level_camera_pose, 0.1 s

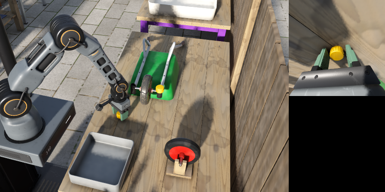R -105 1008 971, 1 100 0, -68 0 74, 48. Camera 1026, 1 68 74, 100 -1 0
R474752493501600500432500574048

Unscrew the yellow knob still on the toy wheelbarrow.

R474750493
